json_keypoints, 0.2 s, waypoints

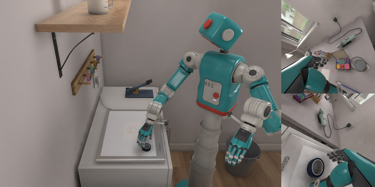R 404 -126 862, 0 0 -100, 98 17 0, 59, tips 10 -4 82, 14 65 83, 3 65 83, -8 66 80, -18 65 70. L 413 251 1052, 0 0 -100, -100 0 0, 63, tips 10 8 81, 14 -69 82, 3 -70 83, -8 -70 80, -19 -69 68. Camera 982 387 1545, -63 -61 -48, -70 72 1
{"right": {"points": [403.9, -125.9, 982.0, 365.1, -132.5, 862.0, 442.7, -118.7, 862.1], "thumb": [10.2, -3.7, 81.9], "index": [13.6, 64.9, 82.7], "middle": [2.6, 65.1, 82.7], "ring": [-8.3, 65.8, 80.3], "little": [-18.5, 64.9, 69.7]}, "left": {"points": [413.0, 251.1, 1172.4, 371.0, 251.0, 1052.5, 454.4, 251.1, 1052.3], "thumb": [9.9, 7.6, 81.3], "index": [13.9, -69.4, 82.1], "middle": [2.6, -69.7, 82.7], "ring": [-8.3, -70.2, 80.2], "little": [-18.6, -68.6, 67.6]}}

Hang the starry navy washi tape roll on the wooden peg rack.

{"right": {"points": [403.8, -125.9, 962.6, 372.3, -131.3, 842.6, 435.5, -120.1, 842.6], "thumb": [10.2, 6.3, 81.9], "index": [13.6, 55.9, 82.7], "middle": [2.6, 56.2, 82.7], "ring": [-8.3, 56.8, 80.3], "little": [-18.5, 56.9, 71.7]}, "left": {"points": [413.2, 251.3, 1172.2, 371.3, 251.3, 1052.2, 454.7, 251.3, 1052.1]}}
